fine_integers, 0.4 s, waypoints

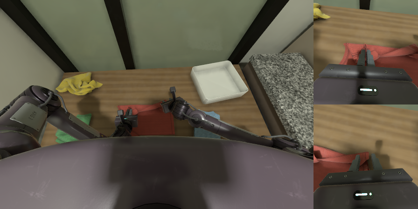R 458 -61 62, 61 21 -76, 36 -93 3, 35. L 398 158 46, 82 4 -57, 5 -100 0, 5. Base. Head 0 64. Camera 116 0 725, 44 0 -90, 0 -100 0
45785,-6086,6198,-28045,-5450,-10447,3454,39815,15823,4637,-27670,-657,-14405,462,0,0,0,15,11179

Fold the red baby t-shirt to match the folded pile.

46167,-6304,7022,-27784,-8207,-7960,3454,39819,15833,4621,-27674,-657,-14401,647,-19,6,0,21,11176
